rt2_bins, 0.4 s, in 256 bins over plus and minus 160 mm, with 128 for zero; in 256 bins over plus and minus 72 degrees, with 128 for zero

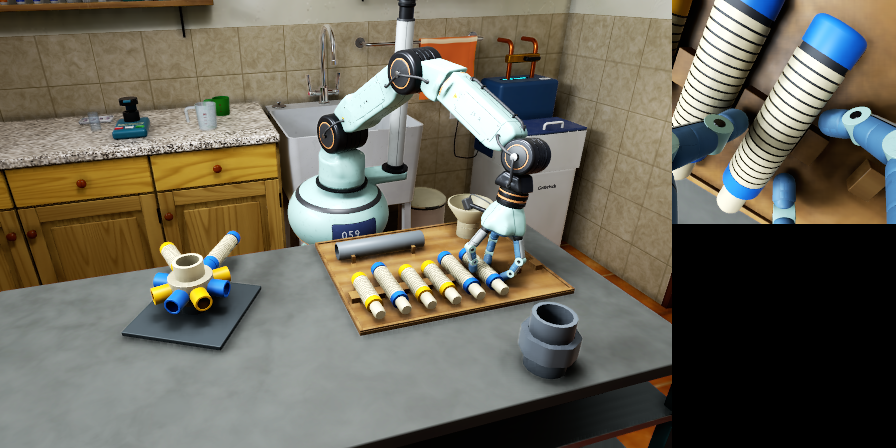R 596 117 34, -1 -20 -98, 5 98 -20, 56, tips 0 -36 146, 31 18 146, -31 18 146. Base. Camera 1357 -486 594, -85 29 -44, 33 94 -2

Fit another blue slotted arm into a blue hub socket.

0 128 128 125 128 128 128 154 128 128 128 128 128 128 128 128 128 128 128 128
